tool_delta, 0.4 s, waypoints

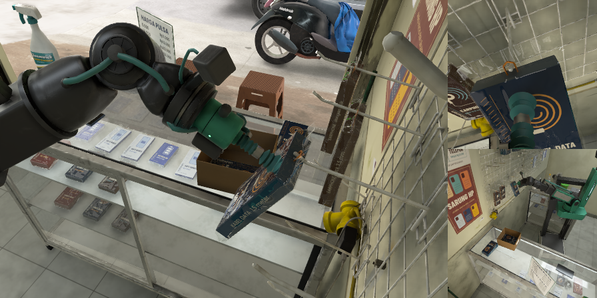R 60 256 251, 82 43 -37, -45 10 -89, 0. Camera 1607, 1 68 73, 100 -2 0

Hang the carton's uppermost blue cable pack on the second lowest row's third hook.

R498500518502521500500
